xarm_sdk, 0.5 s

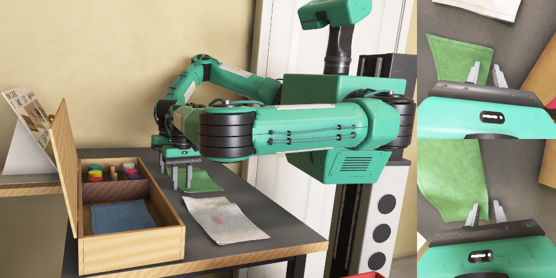R 518 -221 14, -3 -1 -100, 99 15 -3, 33. L 492 -57 14, -3 -1 -100, 99 16 -3, 31. Base. Camera 632 881 351, -22 -96 -20, -98 21 6
right.set_servo_cartesian([517.7, -221.3, 13.7, -178.3, 0.1, 98.6])
right.set_gripper_position(255)
left.set_servo_cartesian([492.1, -56.8, 13.6, -178.3, 0.4, 99.1])
left.set_gripper_position(242)
base.move(0.0, 0.0, 0.0)

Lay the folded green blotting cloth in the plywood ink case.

right.set_servo_cartesian([517.0, -221.0, 11.4, -178.3, 0.0, 98.6])
right.set_gripper_position(217)
left.set_servo_cartesian([491.5, -57.1, 10.5, -178.3, 0.3, 99.1])
left.set_gripper_position(219)
